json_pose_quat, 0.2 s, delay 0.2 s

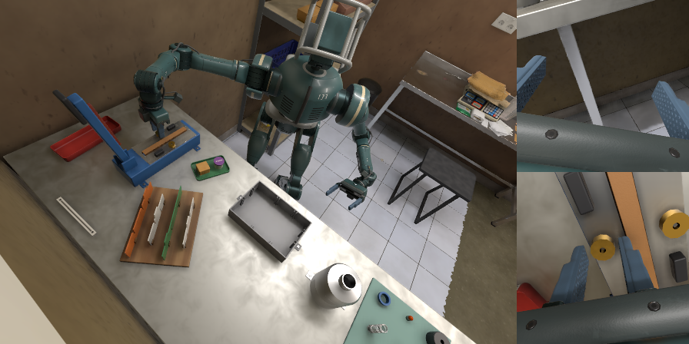R 423 -498 891, 1 0 -100, 55 83 0, 32. L 382 276 744, 76 -65 -7, -61 -67 -42, 110. Base. Camera 975 -131 1585, -59 3 -81, -21 96 19
{"right": {"position": [0.423, -0.498, 0.891], "rotation": [0.003, 0.290, 0.957, 0.000], "gripper": 0.032}, "left": {"position": [0.382, 0.276, 0.744], "rotation": [0.094, 0.614, -0.397, 0.676], "gripper": 0.110}, "base": [0.000, 0.000, 0.000]}

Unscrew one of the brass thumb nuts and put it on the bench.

{"right": {"position": [0.422, -0.498, 0.891], "rotation": [0.003, 0.684, 0.729, -0.001]}, "left": {"position": [0.382, 0.277, 0.744]}}
